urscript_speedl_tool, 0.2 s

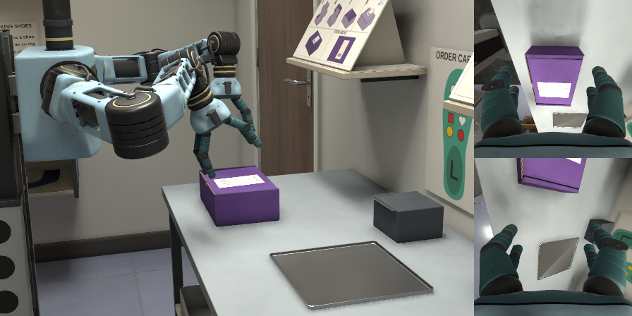R -24 334 1368, 42 89 17, 83 -45 33, 105, tips 18 -61 131, 19 61 131, -19 61 131, -19 -60 131. L -39 337 1686, 0 99 -14, 98 3 21, 112, tips 18 66 131, 19 -66 131, -19 -66 131, -19 66 131. Base. Camera 1326, -1 24 97, 100 3 0

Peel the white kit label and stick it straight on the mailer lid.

speedl(in_tool([0.000, 0.000, 0.000, 0.00, 0.00, 0.00]), a=5) # right
rq_move(16) # right
set_thumb([0.000, 0.000, 0.000]) # right
set_index([0.000, 0.000, 0.000]) # right
set_middle([0.000, 0.000, 0.000]) # right
set_ring([0.000, 0.000, 0.000]) # right
speedl(in_tool([0.003, -0.002, -0.001, -0.01, -0.02, 0.00]), a=5) # left
rq_move(0) # left
set_thumb([0.000, 0.000, 0.000]) # left
set_index([0.000, 0.000, 0.000]) # left
set_middle([0.000, 0.000, 0.000]) # left
set_ring([0.000, 0.000, 0.000]) # left
set_base([0.000, 0.000, 0.00])
